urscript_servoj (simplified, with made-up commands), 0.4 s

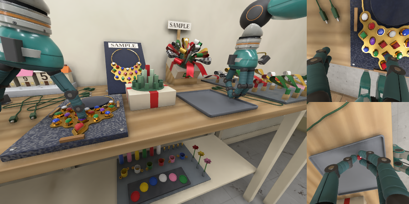R joints 77 89 -63 98 94 -81 -139, 480 -416 886, 1 0 -100, -98 22 -1, 3, tips 0 -10 146, 12 9 147, -12 11 146. L joints 114 55 -93 109 -85 85 -12, 450 145 907, 1 21 -98, 2 -98 -21, 126, tips 0 76 145, 12 -74 147, -12 -74 147. Torso joints 436. Base. Head -16 23. Camera 191 -26 1010, 89 -26 -38, -28 -96 0
right: servoj([1.3424, 1.5478, -1.0945, 1.7026, 1.6457, -1.4062, -2.4308])
right: rq_move(248)
right: set_thumb([0.000, -0.010, 0.146])
right: set_index([0.012, 0.009, 0.147])
right: set_middle([-0.012, 0.011, 0.146])
left: servoj([1.9958, 0.9546, -1.6251, 1.9047, -1.4806, 1.4832, -0.2065])
left: rq_move(0)
left: set_thumb([0.000, 0.076, 0.145])
left: set_index([0.012, -0.074, 0.147])
left: set_middle([-0.012, -0.074, 0.147])
set_torso([0.436])
set_base([0.000, 0.000, 0.0000])
set_head([-0.2809, 0.3933])

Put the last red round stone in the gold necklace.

right: servoj([1.4516, 1.4303, -1.0476, 1.8146, 1.6297, -1.5368, -2.3568])
right: rq_move(255)
right: set_thumb([0.000, -0.007, 0.145])
right: set_index([0.012, 0.008, 0.146])
right: set_middle([-0.012, 0.008, 0.146])
left: servoj([2.0074, 0.9337, -1.6343, 1.8941, -1.4730, 1.5208, -0.1949])
left: set_thumb([0.000, 0.073, 0.146])
set_torso([0.435])
set_base([0.000, 0.000, -0.0005])
